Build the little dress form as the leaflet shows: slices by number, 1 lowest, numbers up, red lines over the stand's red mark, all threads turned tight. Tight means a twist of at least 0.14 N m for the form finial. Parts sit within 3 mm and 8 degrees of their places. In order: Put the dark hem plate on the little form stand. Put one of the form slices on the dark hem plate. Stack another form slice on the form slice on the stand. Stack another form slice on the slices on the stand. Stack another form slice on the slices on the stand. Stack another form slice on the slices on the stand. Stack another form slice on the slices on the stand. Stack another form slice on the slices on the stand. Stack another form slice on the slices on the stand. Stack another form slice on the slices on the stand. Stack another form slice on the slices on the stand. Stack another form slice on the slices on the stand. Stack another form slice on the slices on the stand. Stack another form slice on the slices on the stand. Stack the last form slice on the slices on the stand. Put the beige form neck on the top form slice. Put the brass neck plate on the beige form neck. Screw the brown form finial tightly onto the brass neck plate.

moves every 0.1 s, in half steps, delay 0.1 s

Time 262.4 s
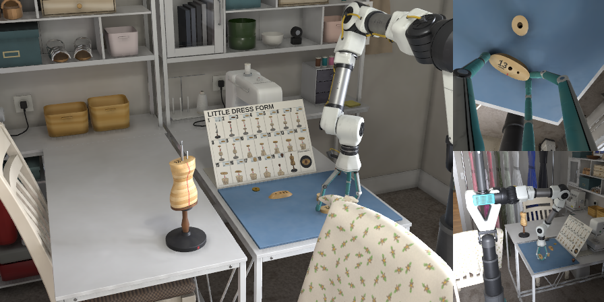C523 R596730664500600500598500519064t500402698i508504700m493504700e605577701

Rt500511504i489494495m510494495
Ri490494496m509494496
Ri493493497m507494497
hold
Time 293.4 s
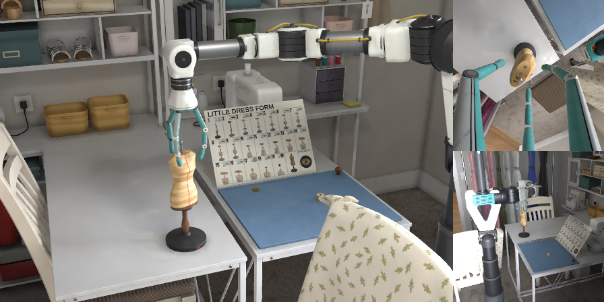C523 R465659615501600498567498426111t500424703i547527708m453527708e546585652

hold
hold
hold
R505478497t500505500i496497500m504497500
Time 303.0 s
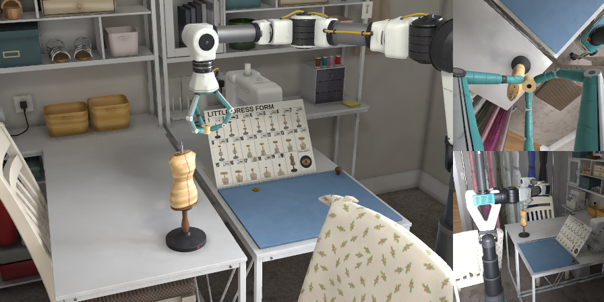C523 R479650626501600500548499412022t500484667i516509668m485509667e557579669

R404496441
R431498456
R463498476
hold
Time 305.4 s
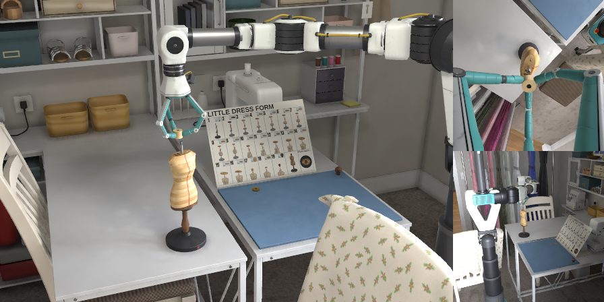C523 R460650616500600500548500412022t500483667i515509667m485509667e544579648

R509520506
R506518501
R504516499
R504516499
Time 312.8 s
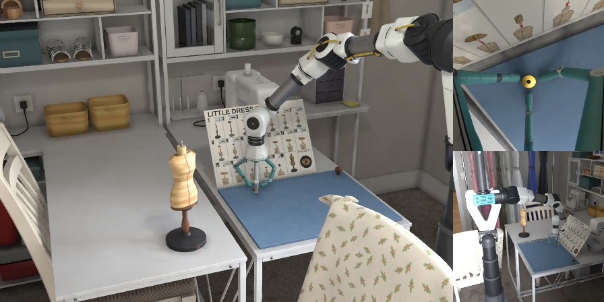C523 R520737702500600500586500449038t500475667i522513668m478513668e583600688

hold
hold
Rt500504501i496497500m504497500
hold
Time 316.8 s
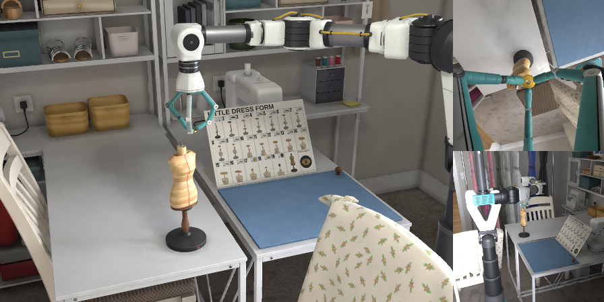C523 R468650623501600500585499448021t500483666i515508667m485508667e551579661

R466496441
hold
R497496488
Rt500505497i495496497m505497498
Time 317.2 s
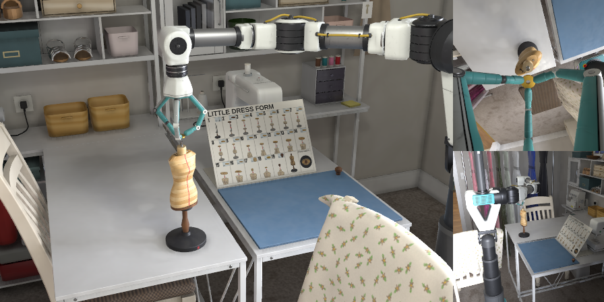C523 R462649613501600500586499448021t500483666i515508667m485508667e544579649

R503498498
hold
hold
hold
hold
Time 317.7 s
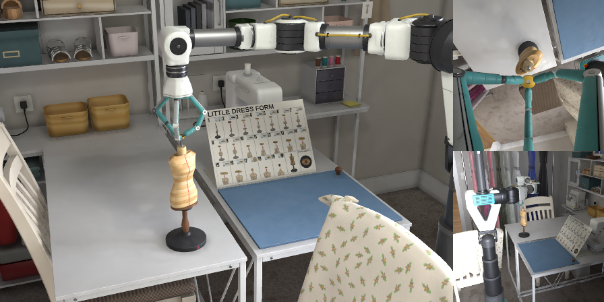C523 R461650613500600500586500448021t500484666i515508667m485508668e544579648

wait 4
R504500514
R505506530
R505514533
R506520524
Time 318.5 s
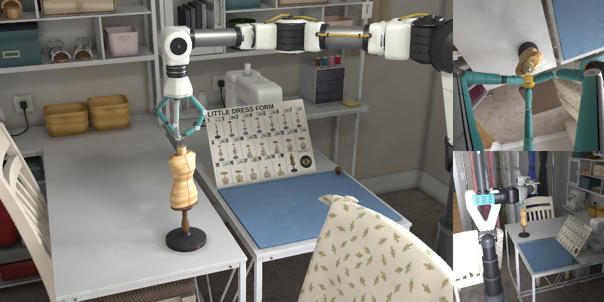C523 R461650615500600500586500448021t500484666i515508667m485508668e545579649

R505522511
R504520502
R503518498
R503518498
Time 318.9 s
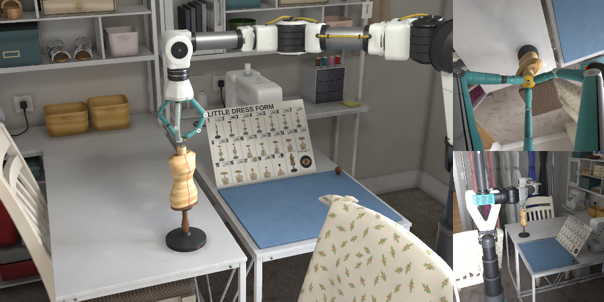C523 R462654618500600500586500448021t500484666i515508667m485508668e546581651

R503518498
R504516499
R504510499
hold
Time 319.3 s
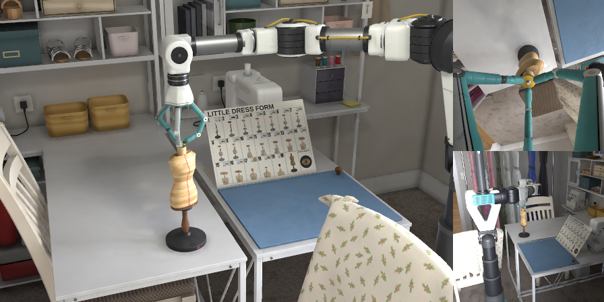C523 R461657618500600500586500448021t500484666i515508667m485508668e545582651

hold
R503498498
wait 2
R503498498500498500500t500502499i497498499m502498499
Rt500501500i499500500m501500500
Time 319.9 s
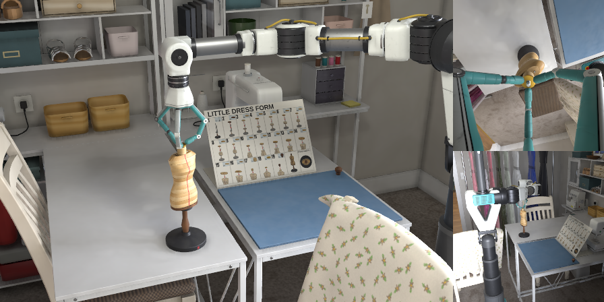C523 R461658618500600500586500448021t500484666i515508667m485508668e545582651

Rt500499500i501501500m499501500
Rt500498500i502501500m498501500
Rt500497500i503501500m497502500
Rt500494501i505503500m494504500
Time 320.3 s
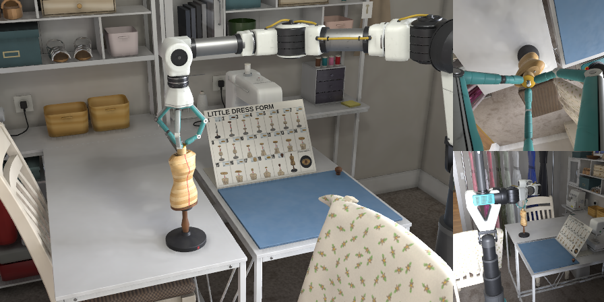C523 R461658618500600500586500449023t500483666i516509667m484509668e545582651

hold
Rt500496501
hold
hold
R506480498501496502500
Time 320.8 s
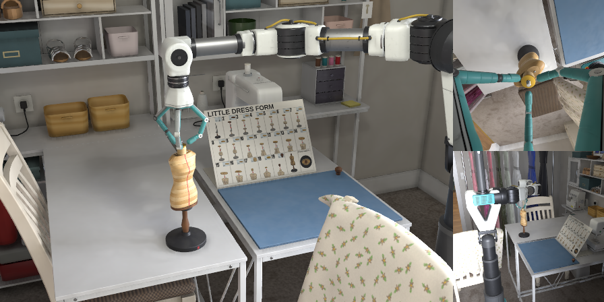C523 R461658618500600500586500449036t500476667i521512667m478513668e545582651

R508462502501490502500
R520442513500476500500
R540436529500464500500
R569446555500454500500
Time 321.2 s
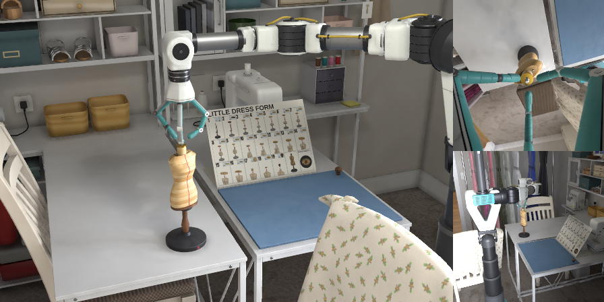C523 R463653619500600500590500455036t500476667i521512667m478513668e546581652

R600466580500448500500
R622486600500444500500
R634502606499440498500e611494631
R637516609499438498500
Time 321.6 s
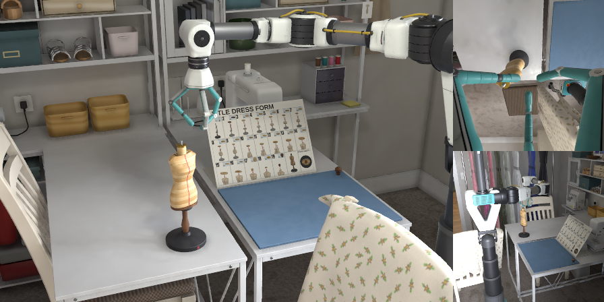C523 R477648632499600500598501483036t500476667i521512667m478513668e556579669

R636530607499436498500
R635544605501436497500
R631556603501436497500
R630564601501438497500
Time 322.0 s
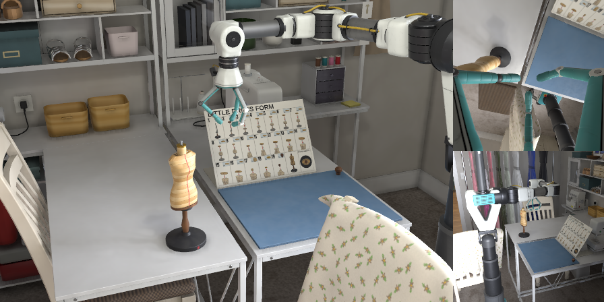C523 R499653649499600500598501518036t500476667i521512667m478513668e577578688

R628570601499438498500
R628572601499438498500
R626574599499438498500
R626574599499438498500e616474535
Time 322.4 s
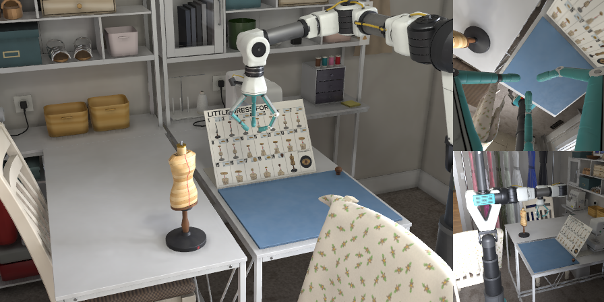C523 R516663664499600500588500547036t500476667i521512667m478513668e598575699

R625574600500438500500e613474527
R625574600500438500500e606474520
R625574600500438500500e600474514
R626574599500438500500e591476508
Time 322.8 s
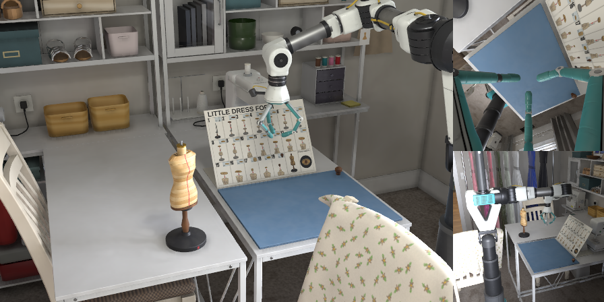C523 R536676680500600500568500574036t500476667i521512667m478513668e616570704

R625574600500438500500e584482505
R625574600500438500500e578488502
R625574600500438500500e569496500
R625576600500438500500e564506499
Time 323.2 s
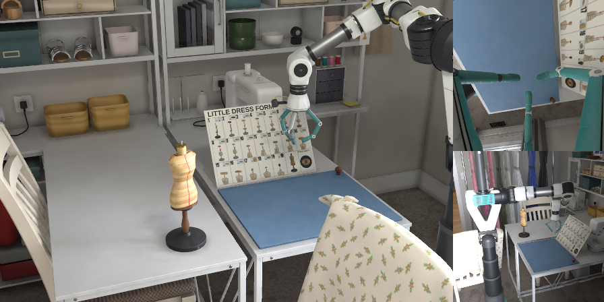C523 R558690699500600500535500594036t500476667i521512667m478513668e631566705

R625576600500438500500e558516498
R625574600500438500500e560526497
R625574600500438500500e562540496
R624574599501436502500e563556495
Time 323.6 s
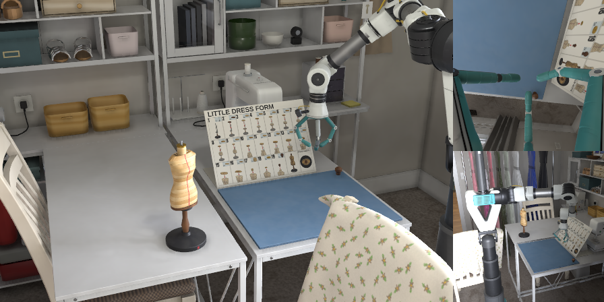C523 R575701713500600499506501600036t500476667i521512667m478513668e641567704

R620578596501436502500
R607582583500440500500
R587584568500446500500e536590489
R556572542502456499500e526590488
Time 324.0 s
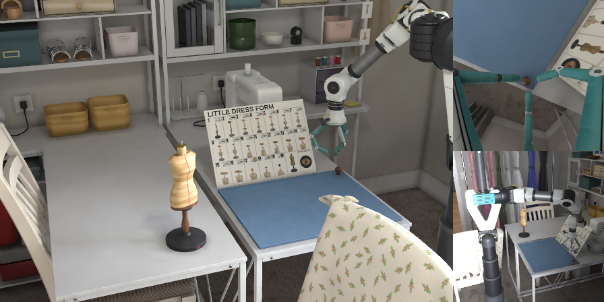C523 R596715730500600499468501595036t500476667i521512667m478513668e652576703

R531558523503468501500e518582488
R513534506503480501500e511560491
hold
R501504497
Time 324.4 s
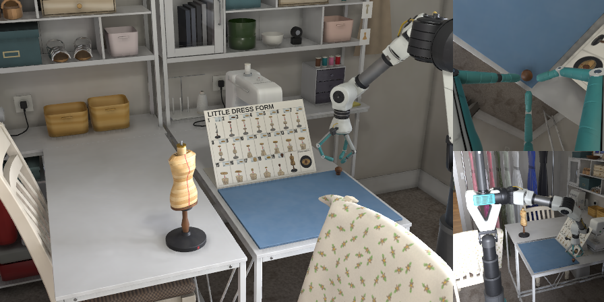C523 R602725735500600499452500588036t500476667i521512667m478513668e657587701

hold
hold
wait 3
R495496496
hold
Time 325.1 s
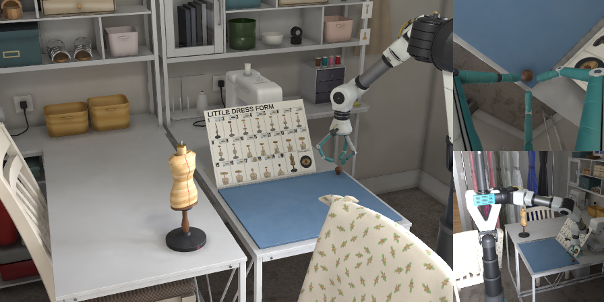C523 R602725735500600500451500587036t500476667i521512667m478513668e657588701

hold
hold
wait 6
R503510493e499530496
R505524492e505550490
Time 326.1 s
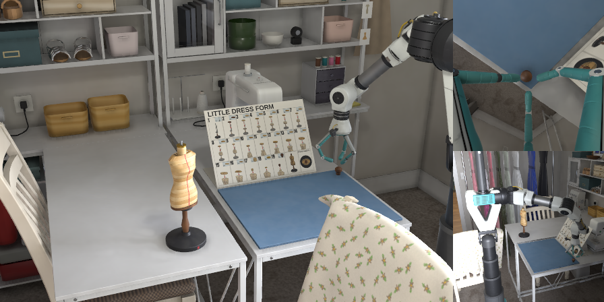C523 R601725735500600500451500587036t500476667i521512667m478513668e657588701

R506540491e511570483
R504546495e509578480
R502540496e502572482
R499530496e499560484
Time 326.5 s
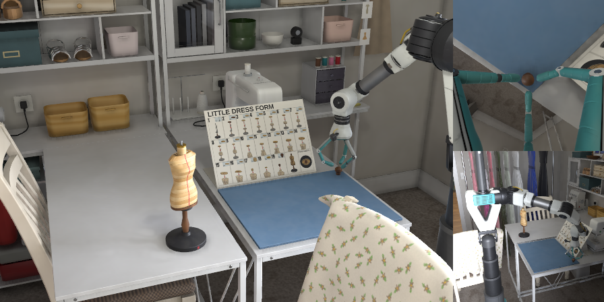C523 R602729734500600500451500587036t500476667i521512667m478513668e659596699

R499516496
hold
hold
R501498497
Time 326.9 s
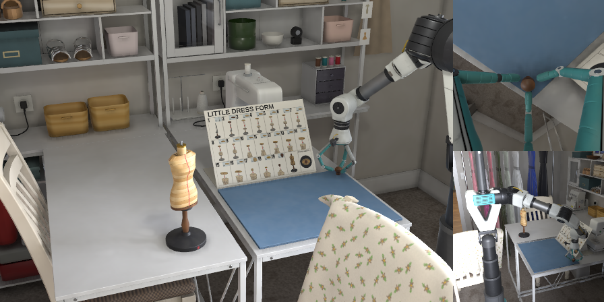C523 R602735734500600500451500587036t500476667i521512667m478513668e660602697

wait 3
Rt500503500i498499500m503498499
Rt500505500i496498500m505497499
Rt500505500i496498500
Rt500505500i496498500m504498500
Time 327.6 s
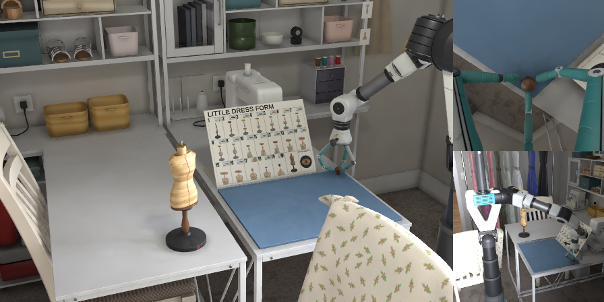C523 R602735734500600500451500587031t500479667i519511667m481511667e660602697

Rt500505500i496497500m504498500
Rt500501500i499499500m501499500
Rt500502498i497498498m503497498
Rt500505496i494496496m506496496
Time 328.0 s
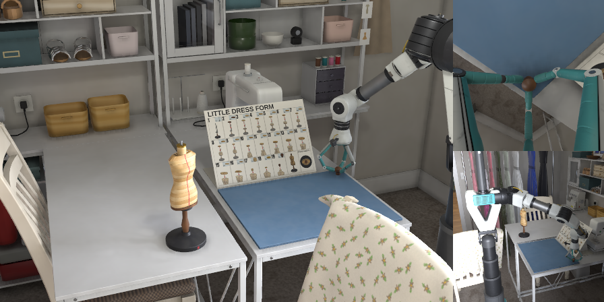C523 R602735734500600500451500587025t500482668i517510668m483510668e660602697

Rt500506496i493496495m508496495
Ri493496496
R501488497
R501472497
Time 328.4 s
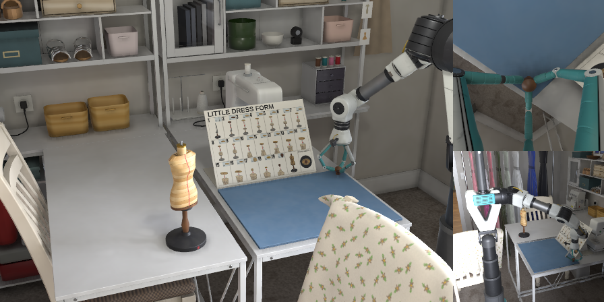C523 R602735734500600500451500587023t500483666i516509666m484510667e660602697

R496450493
R486428485499494498500
R463414469499490498500
R435408447499486498500e480444518
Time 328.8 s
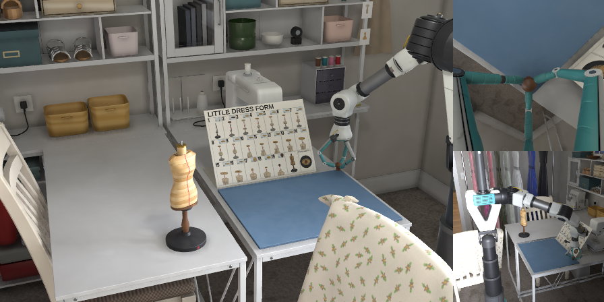C523 R602730734500600500451500587023t500483666i516509666m484510667e661597698

R407410427500482500500e463452520
R390412412500480500500e451456520
R383414404500480500500e439460520
R381414401500480500500e429466520
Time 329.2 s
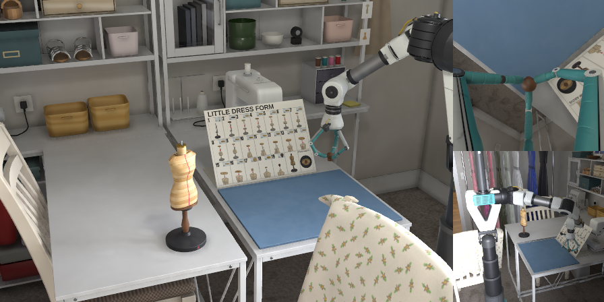C523 R590715724500600500443500582023t500483666i516509666m484510667e658587701

R380414399499480498500e421474518
R379414402499480498500e414482515
R379414402499480498500e415488512
R379414402500480500500e408490509
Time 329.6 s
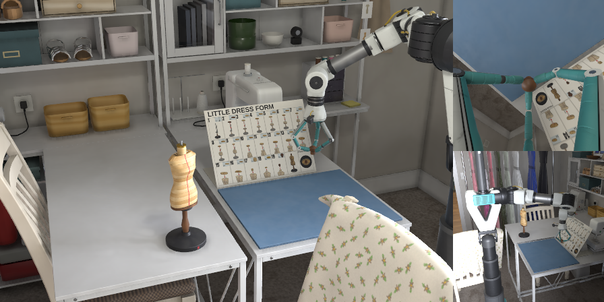C523 R571701709500600500434500575023t500483666i516509666m484510667e647581704

R381414401500480500500e406494506
R381414401500480500500e397494503
R379414402500480500500e391498497
R379414402500480500500e383494493
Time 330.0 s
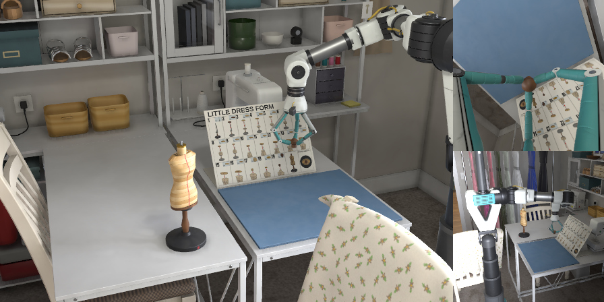C523 R551688694500600500426500568023t500483666i516509666m484510667e633580705

R379414402500480500500e379492486
R382414403500480500500e374490479
R382414403500482500500t500505498i493497497m507495496e374490472
R382412403500480500500
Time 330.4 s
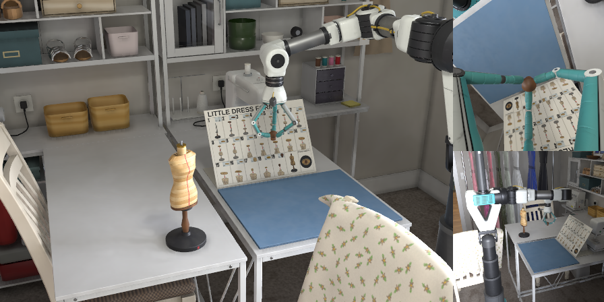C523 R531675679500600500419500559023t500483666i516509666m484510667e614579704

R382414403500480500500
R381414401500480500500
R381418401500480500500
R380424399500480500500
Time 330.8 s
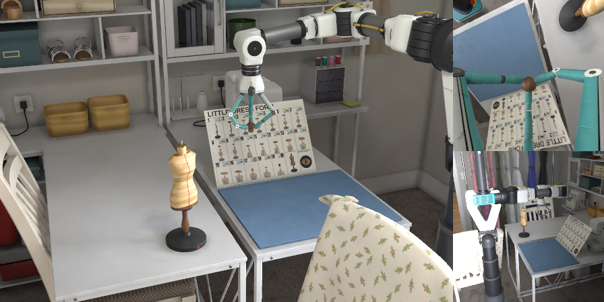C523 R512661664501600500413501550023t500483666i515510666m484509666e593576697

R378432396501480502500e371472415
R375444395501480502500e374474405
R373454392499480503500e375476393
R370466391499480503500e377478377
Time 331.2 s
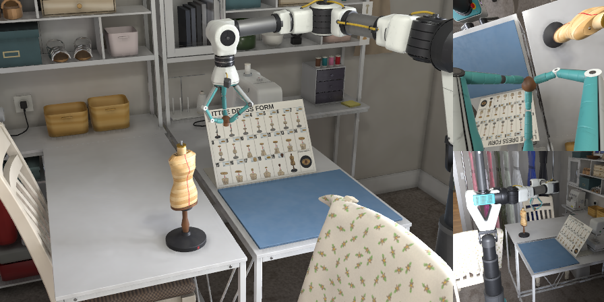C523 R492651648501600500408501540023t500483666i515510666m484509666e572572684

R374478394499480503500e382488367
R381488401501482502500
R399494415501484502500
R427498435499488503500
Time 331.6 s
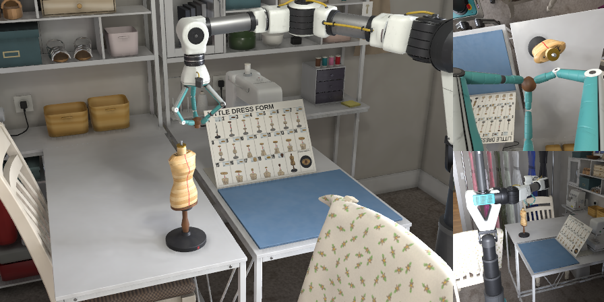C523 R470647631501600500404501530023t500483666i515510666m484509666e553569664

R455500460
R480498480
hold
hold
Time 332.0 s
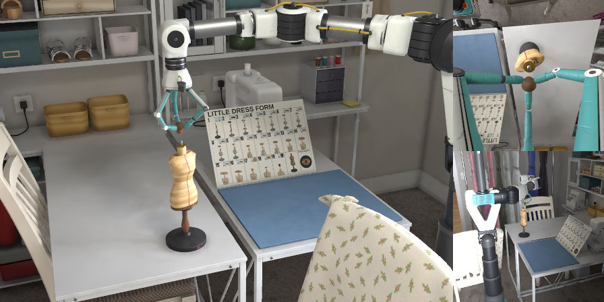C523 R460647623501600500403501525023t500483666i515510666m484509666e545570651

R503498498501500502500
hold
hold
hold
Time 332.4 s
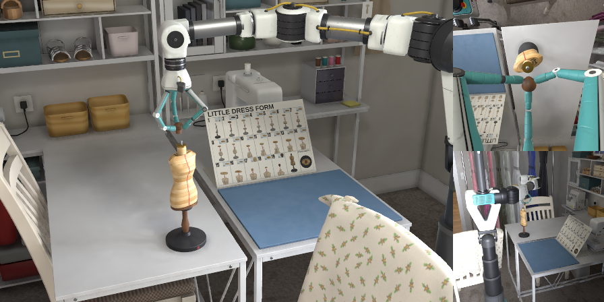C523 R460647622500600500403500524023t500483666i515510666m484509666e545570650

hold
hold
R504496499
R508496502
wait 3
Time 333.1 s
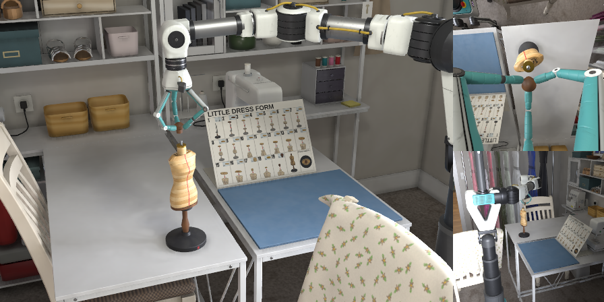C523 R460647623500600500403500525023t500483666i515510666m484509666e546570651

R505496497
hold
hold
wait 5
R508500483
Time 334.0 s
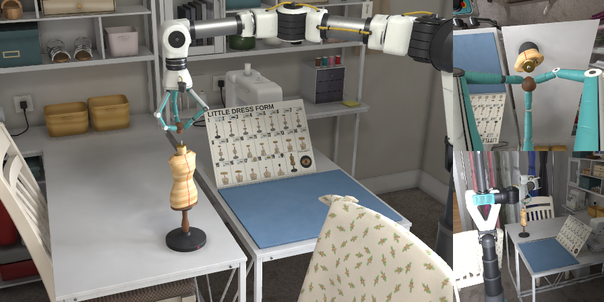C523 R460647623500600500403500525023t500483666i515510666m484509666e546570651

R512504471
R514512467
R511518474
R507520486i494496498m508496496
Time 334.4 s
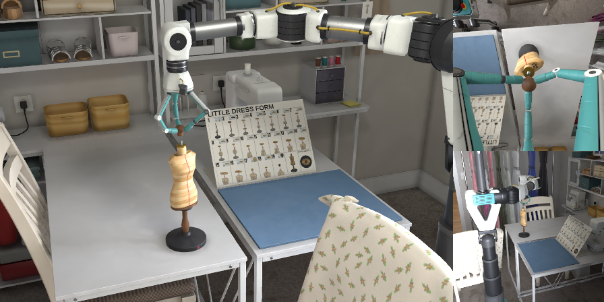C523 R461648620500600500403500525023t500483666i515510666m484509666e545570651

R506516494
R503510498
R503506498
R504506499
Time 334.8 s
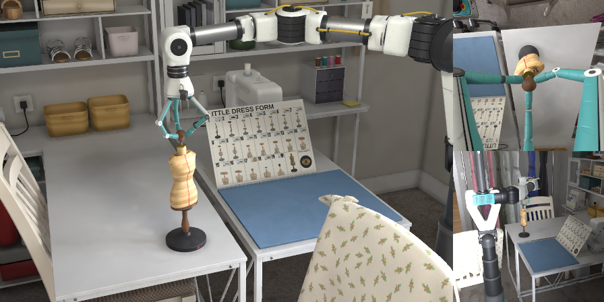C523 R462651618500600500403500525023t500483666i516509667m484510666e545571651

R503506498
R504504499
hold
hold
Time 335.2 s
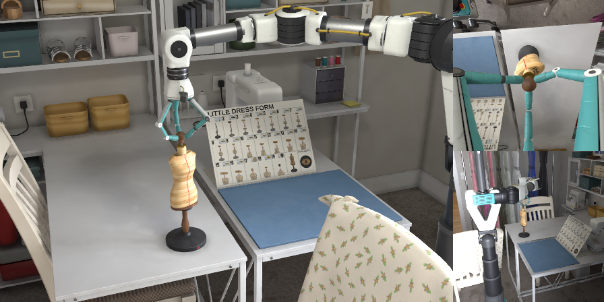C523 R462653618500600500403500525023t500483667i516509667m484509667e545572651

hold
R503498498500546500500
R503498498500592500500
R503498498500630500500
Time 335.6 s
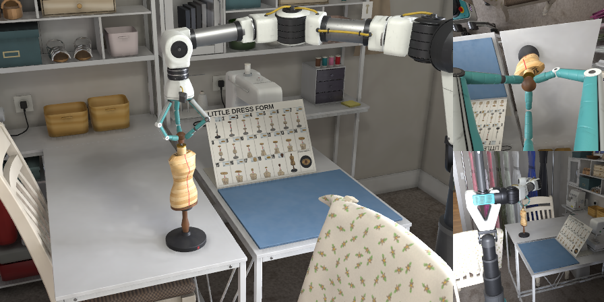C523 R462653618500600500406500535023t500483667i516509667m484510667e545572651

R503496498500644500500
R504496499502648499500
R504496499502650499500t500505498i493498497e497498492
R504498499500652500500
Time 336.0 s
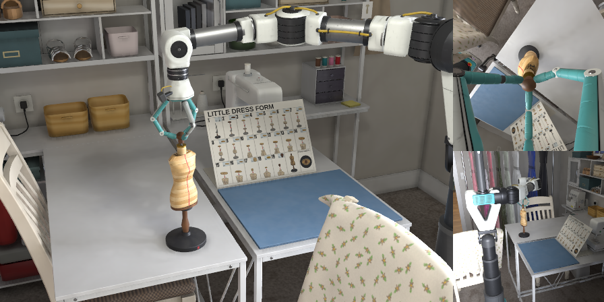C523 R462653618500600500458500591023t500483667i516508667m485510667e545572651

R504496499500652500500
R506498498500652500500
R506496498500650500500
R506496498500650500500
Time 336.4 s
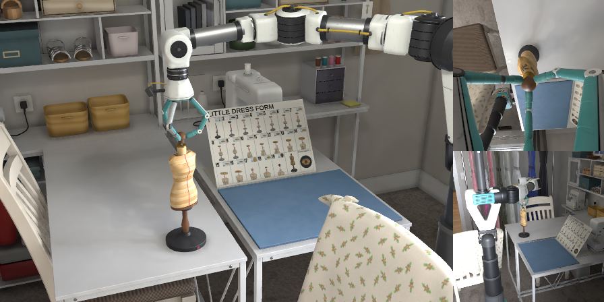C523 R461653618500600499539500592023t500483667i516509667m485510667e545571651

R506496498500650500500
R506496498500652500500e497498492
R506496498502652499500
R506496498502652499500
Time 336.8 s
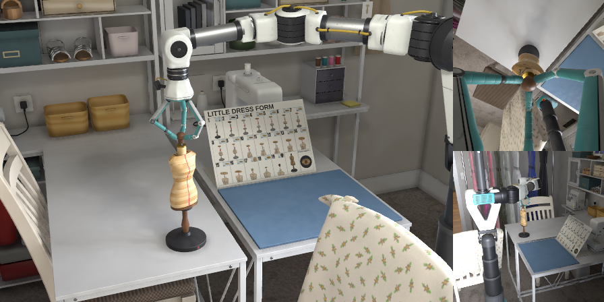C523 R461653618500600499590500543023t500483667i516509667m485509667e545571651

R506496498500652500500
R506496498501652502500
R506496498501650502500
R506496498501650502500
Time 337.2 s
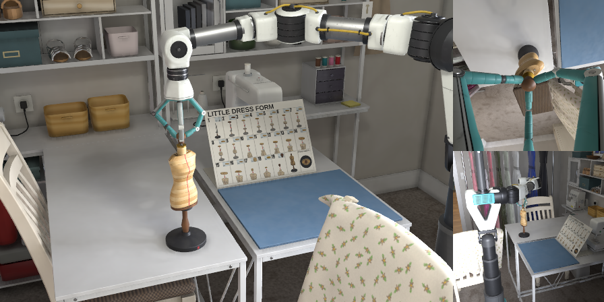C523 R461653618500600500592500462023t500482667i516509666m485509667e545570651

R505496497500650500500e497500492
R505496497500652500500
R505496497500652500500i493499498m507495496
R505496497500652500500
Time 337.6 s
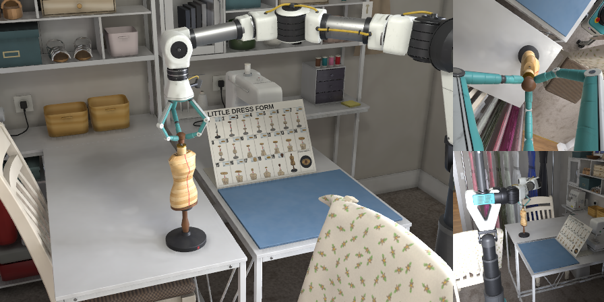C523 R461653618500600500524500403023t500483667i516509666m484509667e545570651

R505496497501650502500
R505496497501650502500
R505496497501644502500e499496496
R505496497500606500500
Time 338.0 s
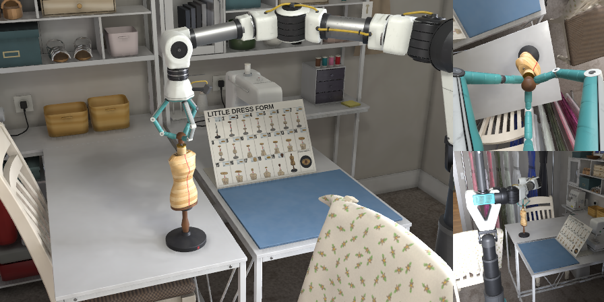C523 R462653618500600500444500417023t500483667i515509667m484509667e545570650

hold
R503496498500524500500
hold
hold
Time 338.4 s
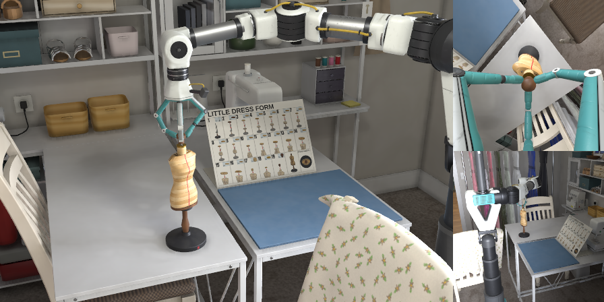C523 R462653618501600500419501442023t500483667i515510667m484509667e545569650

hold
Rt500503499i497499499m504498498
R503496498500492500500t500501500i499500500m501500500
R503496498500456500500t500499500i501500500m499500500
R503496498500412500500t500498500i501501500m499501500
